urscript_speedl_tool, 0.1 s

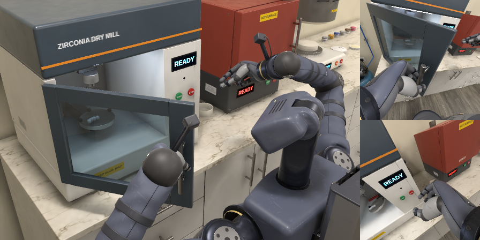R 137 484 1085, -82 58 5, 8 3 100, 16, tips 15 25 124, 15 68 125, 6 43 74, -10 40 66, -22 39 60. L 5 537 719, 52 71 48, 68 1 -74, 1, tips 15 -35 125, 16 -58 125, 6 -44 74, -10 -40 66, -21 -39 60. Camera 1705, 0 50 87, 100 0 0

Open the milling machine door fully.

speedl(in_tool([0.000, 0.000, 0.000, 0.00, 0.00, 0.00]), a=5) # right
rq_move(213) # right
set_thumb([0.000, 0.000, 0.000]) # right
set_index([0.000, 0.000, 0.000]) # right
set_middle([0.000, 0.000, 0.000]) # right
set_ring([0.000, 0.000, 0.000]) # right
set_little([0.000, 0.000, 0.000]) # right
speedl(in_tool([-0.151, 0.060, -0.152, 0.20, -0.01, -0.21]), a=5) # left
rq_move(252) # left
set_thumb([0.000, 0.000, 0.000]) # left
set_index([0.000, 0.000, 0.000]) # left
set_middle([0.000, 0.000, 0.000]) # left
set_ring([0.000, 0.000, 0.000]) # left
set_little([0.000, 0.000, 0.000]) # left
